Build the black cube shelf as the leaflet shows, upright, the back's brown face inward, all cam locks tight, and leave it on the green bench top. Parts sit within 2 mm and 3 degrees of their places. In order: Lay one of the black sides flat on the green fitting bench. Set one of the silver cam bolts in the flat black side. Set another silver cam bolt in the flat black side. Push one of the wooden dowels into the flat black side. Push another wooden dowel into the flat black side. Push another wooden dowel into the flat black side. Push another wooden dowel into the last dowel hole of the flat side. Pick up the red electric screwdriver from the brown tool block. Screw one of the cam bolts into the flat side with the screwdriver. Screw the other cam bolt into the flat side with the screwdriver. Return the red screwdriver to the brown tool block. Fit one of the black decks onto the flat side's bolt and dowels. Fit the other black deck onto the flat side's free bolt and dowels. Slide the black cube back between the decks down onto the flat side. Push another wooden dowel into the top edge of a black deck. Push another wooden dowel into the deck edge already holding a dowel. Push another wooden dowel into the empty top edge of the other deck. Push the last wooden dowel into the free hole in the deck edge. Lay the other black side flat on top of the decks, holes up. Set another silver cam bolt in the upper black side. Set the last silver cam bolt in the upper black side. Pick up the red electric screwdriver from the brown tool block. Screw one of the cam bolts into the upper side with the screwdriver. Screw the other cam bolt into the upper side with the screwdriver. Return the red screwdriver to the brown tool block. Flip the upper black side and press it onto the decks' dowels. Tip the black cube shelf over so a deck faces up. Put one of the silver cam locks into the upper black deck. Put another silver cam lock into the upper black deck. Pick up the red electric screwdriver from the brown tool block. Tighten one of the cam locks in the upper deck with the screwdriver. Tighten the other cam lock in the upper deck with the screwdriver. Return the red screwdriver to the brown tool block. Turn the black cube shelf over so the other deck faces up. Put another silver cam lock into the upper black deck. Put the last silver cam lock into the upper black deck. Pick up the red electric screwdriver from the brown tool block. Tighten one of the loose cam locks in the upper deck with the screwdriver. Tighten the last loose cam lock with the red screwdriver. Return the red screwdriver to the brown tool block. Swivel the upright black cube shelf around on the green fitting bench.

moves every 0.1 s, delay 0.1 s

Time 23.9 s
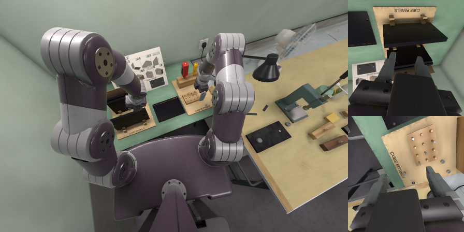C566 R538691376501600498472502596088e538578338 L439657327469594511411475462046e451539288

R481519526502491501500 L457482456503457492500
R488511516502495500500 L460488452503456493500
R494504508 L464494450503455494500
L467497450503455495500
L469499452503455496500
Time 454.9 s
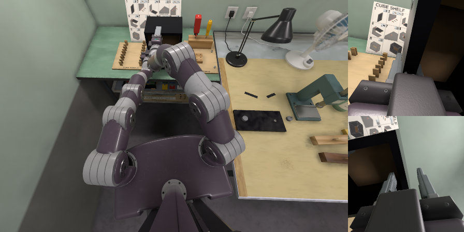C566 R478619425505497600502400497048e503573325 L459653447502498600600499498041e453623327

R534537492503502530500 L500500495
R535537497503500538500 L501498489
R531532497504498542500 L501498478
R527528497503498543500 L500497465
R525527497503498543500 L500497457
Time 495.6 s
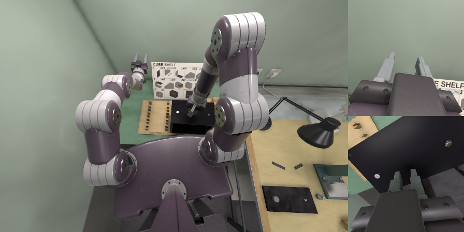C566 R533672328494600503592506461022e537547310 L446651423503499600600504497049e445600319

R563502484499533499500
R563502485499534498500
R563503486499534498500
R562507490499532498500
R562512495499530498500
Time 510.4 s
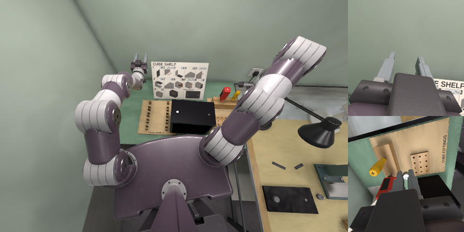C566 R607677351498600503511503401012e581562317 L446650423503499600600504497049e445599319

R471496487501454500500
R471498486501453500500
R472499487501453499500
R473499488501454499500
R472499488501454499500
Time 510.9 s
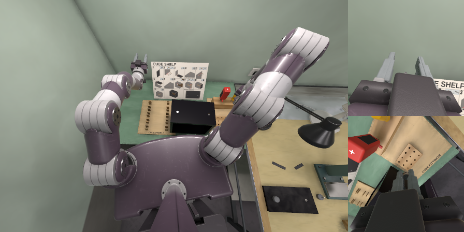C566 R592676345497600503582504442012e574556315 L446650423503499600600504497049e445599319

R472499487501454499500
R473499487501454499500
R474499488501454499500
R474499488501454500500
R474500488501454500500
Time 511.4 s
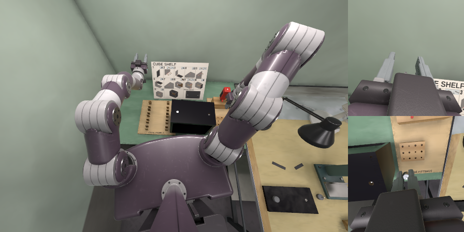C566 R579676339496600503597503523012e567553314 L446650423503499600600504497049e445599319

R473500488502454499500
R474499488502454499500
R474498488501454499500
R473499487501453499500
R473500487502454500500
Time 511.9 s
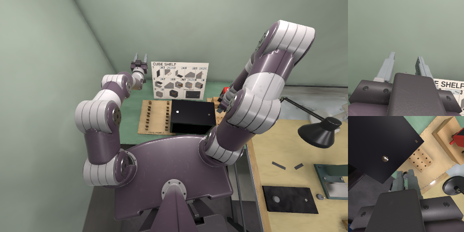C566 R565676333496600502547500588012e559552312 L446650423503499600600504497049e445599319

R474499488502454500500
R474498488501454499500
R474499488501454499500
R475499488501457500500
R480499491501466500500
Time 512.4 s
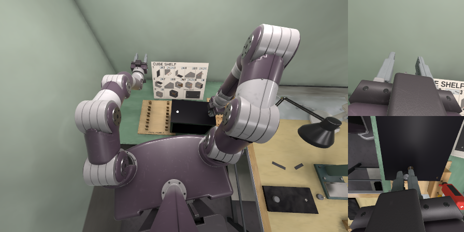C566 R552676327496600501465498594012e549551307 L446650423503499600600504497049e445599319

R486499493501477500500
R493499496500488501500
R498499499500496501500
hold
R500499499
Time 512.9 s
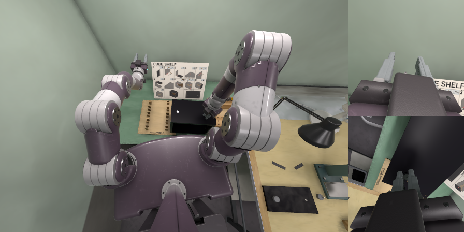C566 R547676325495600500440497580012e547552305 L446650423503499600600504497049e445599319

R500499499
R503501502
R508503506
R514505511
R517506513
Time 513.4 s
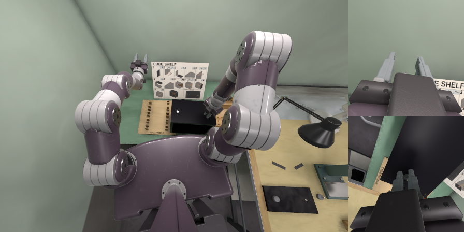C566 R550677328495600500440497580012e549553307 L446650423503499600600504497049e446599319

R514506510
R508506506
hold
R500500499
hold
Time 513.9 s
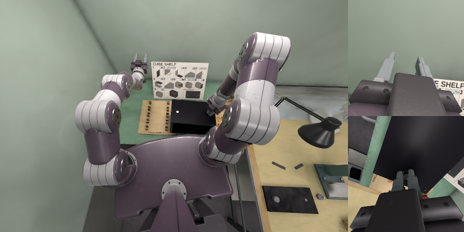C566 R554680331495600501440497580012e552556310 L446650423503499600600504497049e445599319

R499499499500501500500
hold
hold
R500501499
R500503499
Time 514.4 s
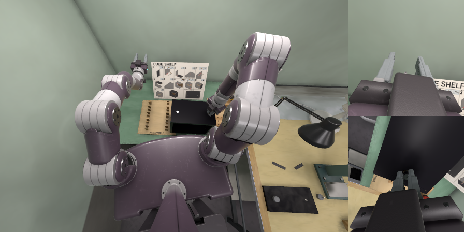C566 R554680331495600500441497580012e552556310 L446650423503499600600504497049e445599319

R500503499
R500503498
R499501498
hold
hold
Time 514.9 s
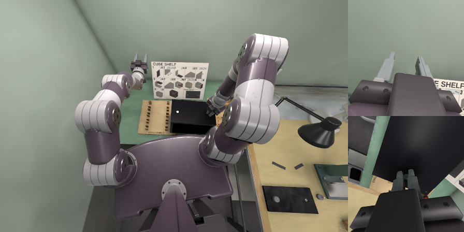C566 R554682331495600500441497580012e552557311 L446650423503499600600504497049e445599319

hold
R500501499
R500503499
hold
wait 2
R501500500501500500510
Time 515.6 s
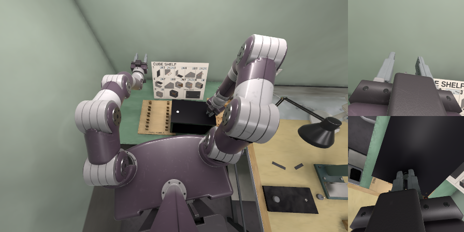C566 R554683331495600500441497580012e552558312 L446650423503499600600504497049e446599319

hold
R500499499
hold
R499495499
R499489499
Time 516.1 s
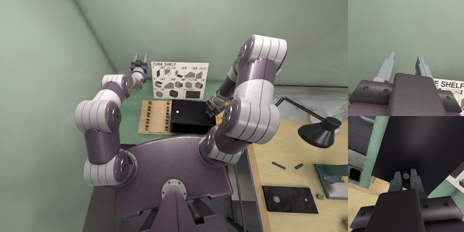C566 R554682331495600501441496580022e552558311 L446650423503499600600504497049e445599319

R503483504500501500500
R511479514500504500500
R521481527500509500500
R529488537499514500500
R534494543499518500540
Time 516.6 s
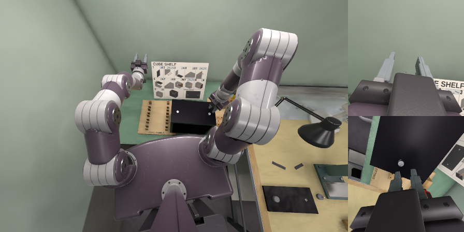C566 R560674340495600501448496585022e555554312 L446650423503499600600504497049e446599319

R536496546500520500540
R536496546500522499521
R535495544500522498500
R534495542500521497500
R531496539500519497500
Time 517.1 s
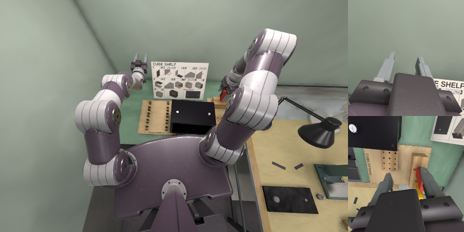C566 R578672364496600501483498599064e564563322 L446650423503499600600504497049e445599319

R525497532500515497500
R517497522500509498500
R509497511500505498500
R502498503501502499500
hold
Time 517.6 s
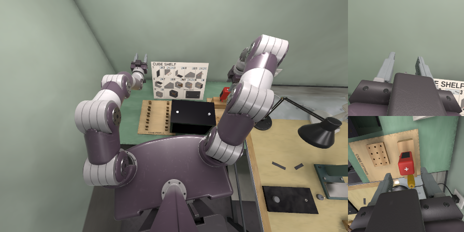C566 R588671376500600500502500600064e567569327 L446650422503499600600504497049e445599318

hold
hold
R500505499
R500513499
R500523499
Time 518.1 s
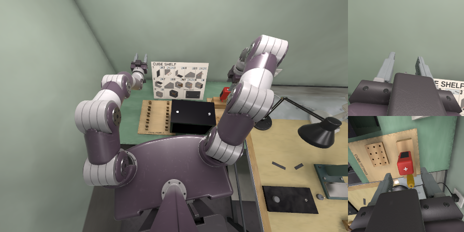C566 R588673377500600501502499600064e567571328 L446650423503499600600504497049e445599319

R501530499500500499500
R500533498
R499532499
R499532498
R499530498
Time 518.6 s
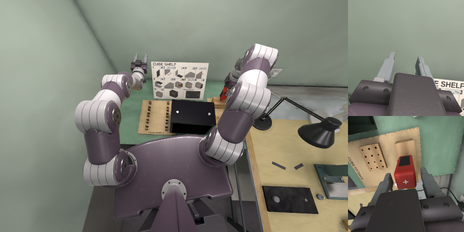C566 R589689377500600500502500600064e569583332 L446650422503499600600504497049e445599319

R499524498
R499516499
R500507499
R500501499
hold
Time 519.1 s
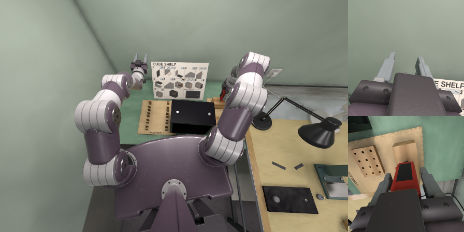C566 R589699377501600500502500600064e570589334 L446650422503499600600504497049e445599319

R499499498500501500460
R499498499500501500460
R499498499500500500460
R499499499500499500490
R499498498500500500490
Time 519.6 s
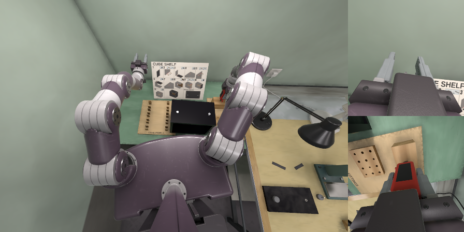C566 R589699377500600500503500600046e570589334 L446650422503499600600504497049e445599319

R499498498500500500490
R499497498
R499491498
R499481498
R499467498
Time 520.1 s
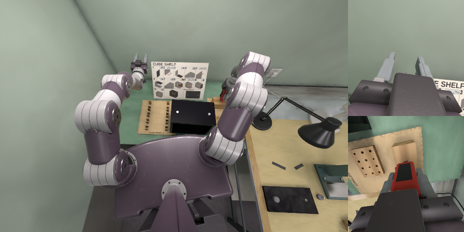C566 R589697376500600501503499600046e570586333 L446650422503499600600504497049e445599318

R499456498
R498449498
R494447499
R479450498
R464453496
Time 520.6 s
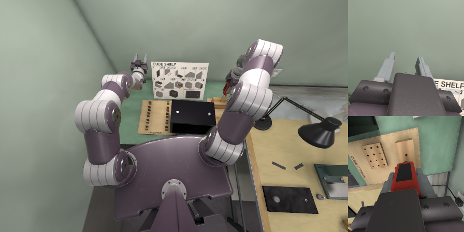C566 R587674376501600501503499600046e565568327 L446650422503499600600504497049e445599319

R454456494
R451456494500500501500
R451458492499500502500
R450460490
R449466485500500502500
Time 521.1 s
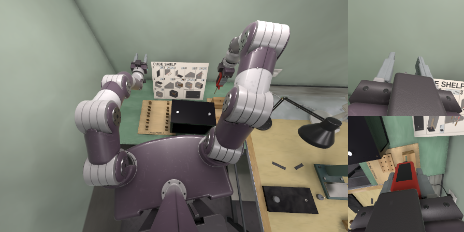C566 R564652373500600500503500600046e551552317 L446650423503499600600504497049e446599319

R447469479
R446475473500501502500
R447481468
R449488464499500502500
R450493461
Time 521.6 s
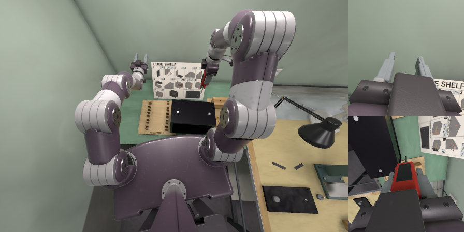C566 R537640361499600501504499600046e539541301 L446650423503499600600504497049e446599319

R451496458499500502500
R453498457
R455498459499500502500e489491479
R459499462499500503500e490491484
R470499472e493493490
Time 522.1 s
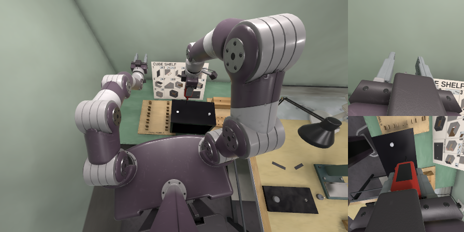C566 R513640340497600501504499600046e533536289 L446651423503499600600504497049e446600319

R480499482
R490498491
hold
hold
hold
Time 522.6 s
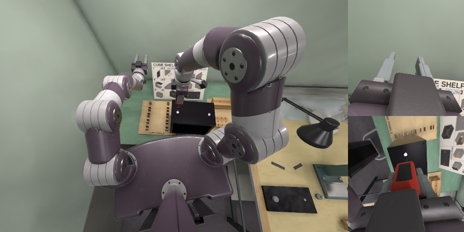C566 R506641333495600500504500600046e532536286 L446652423503499600600504497049e446601319

hold
R500504498501500500500
R500510497
R500510497
R500506498
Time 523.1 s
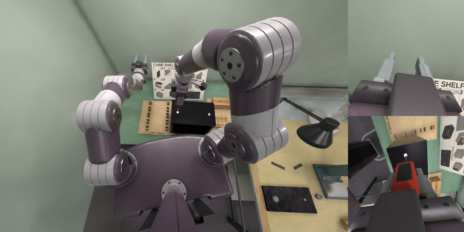C566 R506644333495600501504500600046e531537288 L446652423503499600600504497049e446601319

R500504499
R500504499
R500504499
R500504499
hold
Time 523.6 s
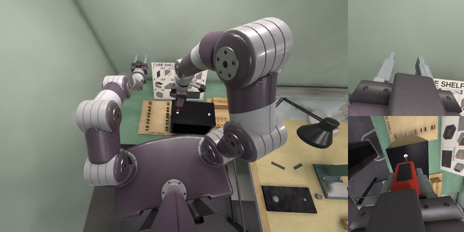C566 R506647333495600500504500600046e530538290 L446652423503499600600504497049e446601320

R500502499
hold
hold
hold
hold
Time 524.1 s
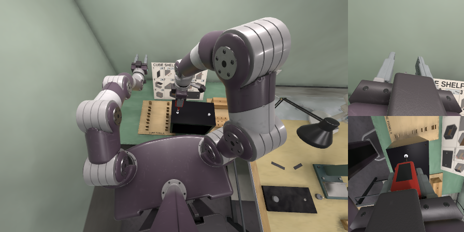C566 R506647333495600500504500600046e530539290 L446652423503499600600504497049e446601320

hold
hold
R500501499
R500504499
R500506499
R500507499
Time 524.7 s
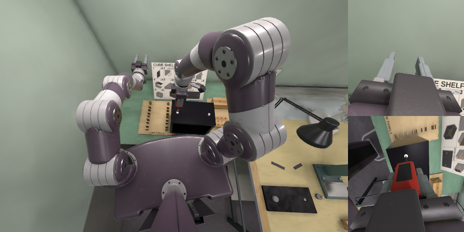C566 R506647333495600501504500600046e529539291 L446652423503499600600504497049e446601320

R500508500
R500508500500500500500
hold
hold
hold
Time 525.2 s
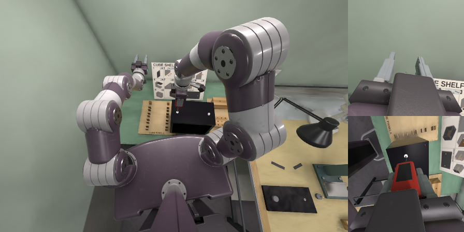C566 R506647334495600501502499600046e529539291 L446652423503499600600504497049e446601320

R501509498
hold
hold
R500508499
hold
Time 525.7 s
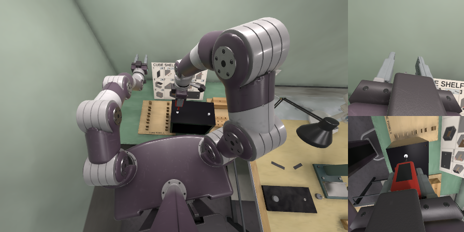C566 R506647334495600501502499600046e529539291 L446652423503499600600504497049e446601320

hold
hold
R501508498
hold
hold
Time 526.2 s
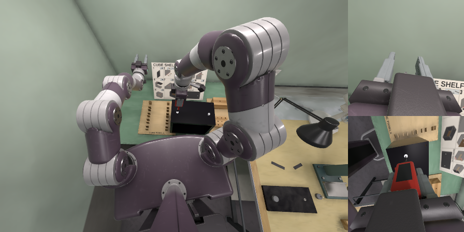C566 R506647334495600501502499600046e529539291 L446652423503499600600504497049e446601320

hold
hold
hold
hold
hold
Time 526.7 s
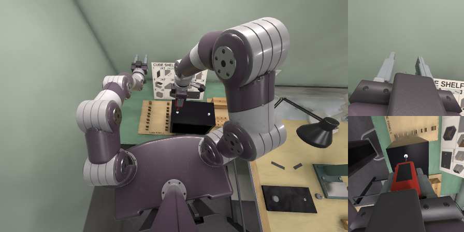C566 R506647334495600501502499600046e529539291 L446652423503499600600504497049e446601320

hold
hold
hold
hold
R501500499
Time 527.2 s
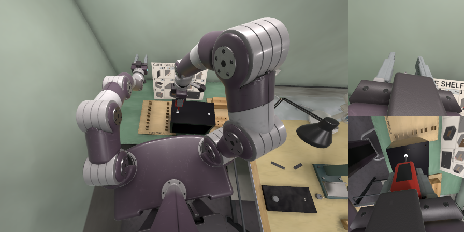C566 R506647334495600501502499600046e529539291 L446652423503499600600504497049e446601320

R503491499
R511481498
R523477497
R541484495
R558495495
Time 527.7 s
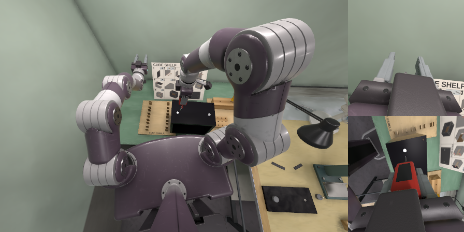C566 R515640332494600501504500600046e535535283 L446652423503499600600504497049e446600319

R567501496
R567503496
R564503496
R558502496
R544500496
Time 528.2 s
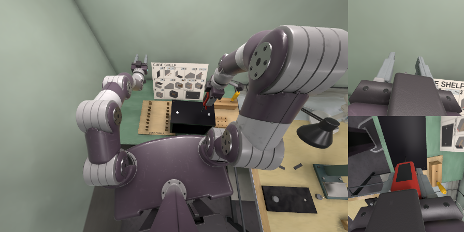C566 R548642331493600501504500600046e543535282 L446652423503499600600504497049e445601319

R529500496
R514499497
hold
hold
hold
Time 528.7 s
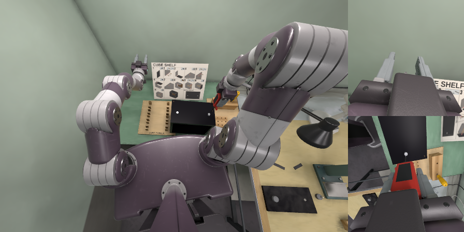C566 R556642331495600501504500600046e545536283 L446652423503499600600504497049e445601319

R499505500500500499500
R498511501e503501514
R498511500
R498508499
R499506498
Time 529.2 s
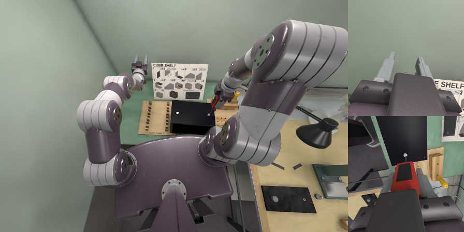C566 R555648331496600500504500600046e546537287 L446653423503499600600504497049e445602319

R499504498
R499504498
R499504499
R500502499
R500501499
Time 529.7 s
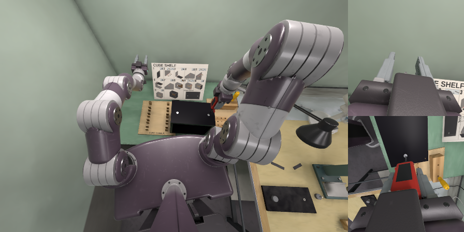C566 R555650331495600500504500600046e547538289 L446653423503499600600504497049e445601320

hold
hold
R500502499
R500505499
R500506499
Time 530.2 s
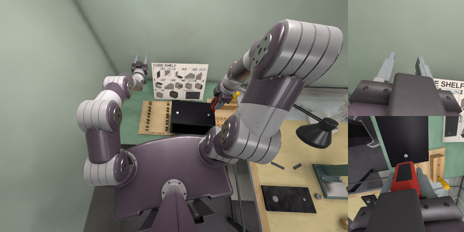C566 R555651332495600500504500600046e547539290 L446653423503499600600504497049e446602320

R500506500
R500507500
hold
R500508499
hold
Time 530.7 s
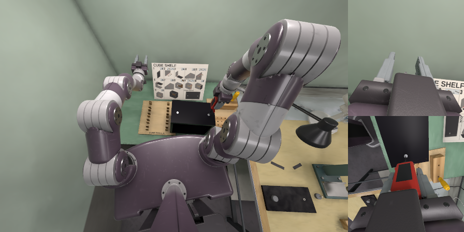C566 R555651332496600500504500600046e547539291 L446653423503499600600504497049e446602320

hold
hold
hold
hold
hold
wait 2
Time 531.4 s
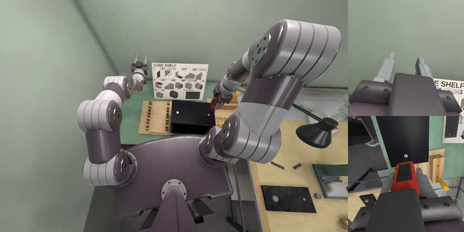C566 R555651332496600500502500600046e547539291 L446653423503499600600504497049e446602320

hold
R501500499
R502492500
R505481505
R510474511
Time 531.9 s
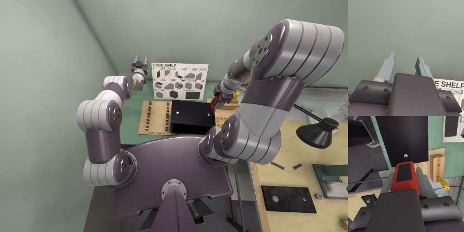C566 R556648332495600500504500600046e546537288 L446653423503499600600504497049e445601319

R521480525
R531493539500500499500e516507534
R536506547
R536516549501499498500
R532528543501499498500
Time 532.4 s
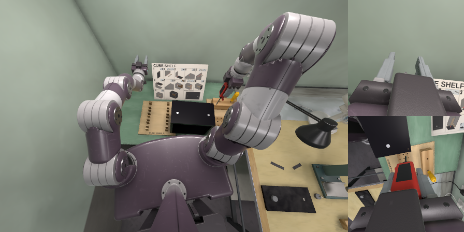C566 R571647352496600499504501600046e554544303 L446654423503499600600504497049e445602319

R528536536501500497500
R525542531
R523545530502500498500
R522545529501499498500
R520542526501499498500
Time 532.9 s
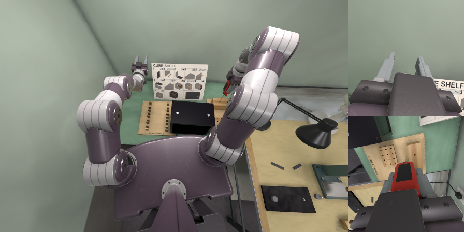C566 R584670370499600499503501600046e565564324 L446653423503499600600504497049e445602319

R514530519
R508518511502500498500
R503506504
hold
R498497499500500500500
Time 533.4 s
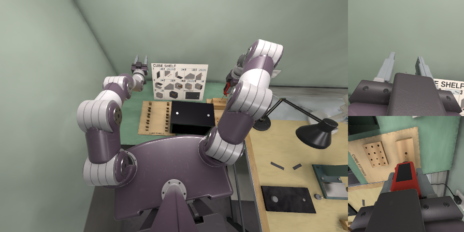C566 R589679376501600501502499600046e568574329 L446654422503499600600504497049e445602319

R499498499
hold
hold
hold
R499505499
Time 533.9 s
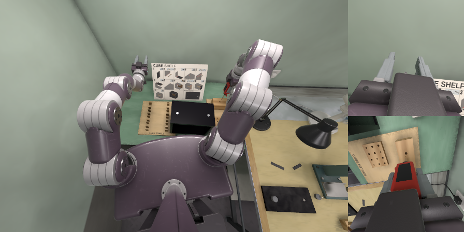C566 R589679376500600500502500600046e568574329 L446654422503499600600504497049e445602319

R499513500
R499516500
R499516500
R499519500
R499524499
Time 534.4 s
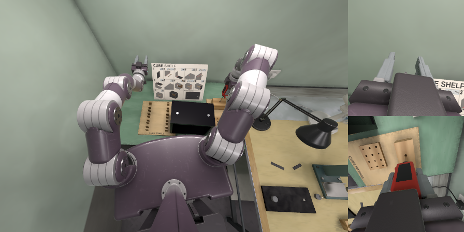C566 R589689377500600500502500600046e569581332 L446654422503499600600504497049e445602319

R500527498
R499528499
R499521499
R499512499
hold
